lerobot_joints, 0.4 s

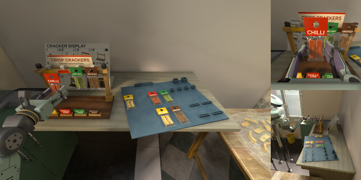R joints -89 50 57 127 107 50 3, 748 160 183, 93 -35 -6, -35 -94 1, 57. Torso joints 605. Base. Head -20 36. Camera 238 -30 491, 76 -28 -59, -34 -94 0
{"j1.pos": -88.9, "j2.pos": 50.1, "j3.pos": 56.7, "j4.pos": 127.2, "j5.pos": 106.6, "j6.pos": 50.1, "j7.pos": 3.2, "grip.pos": 47, "t1.pos": 605.5, "forward.pos": 0.0, "left.pos": 0.0, "turn_left.pos": 0.0, "pan.pos": -20.0, "tilt.pos": 36.0}

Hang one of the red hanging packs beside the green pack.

{"j1.pos": -84.4, "j2.pos": 49.2, "j3.pos": 56.8, "j4.pos": 122.9, "j5.pos": 108.8, "j6.pos": 44.9, "j7.pos": 5.7, "grip.pos": 46, "t1.pos": 605.4, "forward.pos": 0.3, "left.pos": 0.1, "turn_left.pos": 0.0, "pan.pos": -20.1, "tilt.pos": 36.0}
